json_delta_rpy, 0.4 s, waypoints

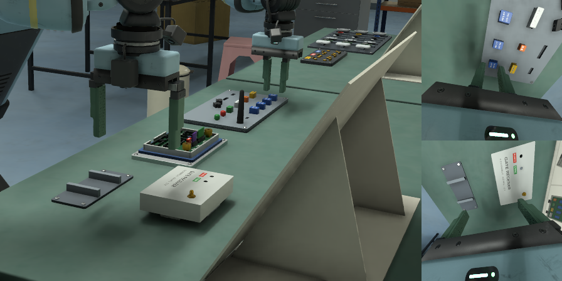R 610 -268 114, 1 0 -100, 100 5 1, 109. L 564 438 42, 1 0 -100, -100 -5 -1, 28. Base. Camera 1104 -1095 412, -39 87 -30, 90 43 5

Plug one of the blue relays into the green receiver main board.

{"right": {"position": {"x": 0.2, "y": 0.1, "z": -0.1}}, "left": {"position": {"x": -2.1, "y": -2.3, "z": -18.2}, "rotation": {"roll": 0.0, "pitch": 0.0, "yaw": 0.5}}, "base": {"forward": -0.2, "left": 0.2, "turn_left": 0.0}}
